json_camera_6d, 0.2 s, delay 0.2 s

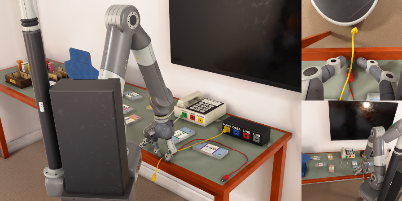R 57 244 1655, 6 92 40, -67 -26 70, 24, tips 0 -25 176, 30 121 160, 0 22 178, -30 125 157. Base. Camera 905, -5 -92 -40
{"arm": {"position": [0.057, 0.244, 1.655], "rotation": [-0.740, 0.305, -0.599, -0.670, -0.258, 0.696], "gripper": 0.024, "thumb": [0.000, -0.025, 0.176], "index": [0.030, 0.121, 0.160], "middle": [0.000, 0.022, 0.178], "ring": [-0.030, 0.125, 0.157]}, "base": [0.000, 0.000, 0.000]}

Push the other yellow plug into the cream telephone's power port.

{"arm": {"position": [0.056, 0.245, 1.656], "rotation": [-0.740, 0.305, -0.599, -0.670, -0.260, 0.695], "gripper": 0.012, "thumb": [0.000, -0.019, 0.176], "index": [0.030, 0.125, 0.156], "middle": [0.000, 0.016, 0.178], "ring": [-0.030, 0.125, 0.157]}, "base": [0.000, 0.000, 0.000]}
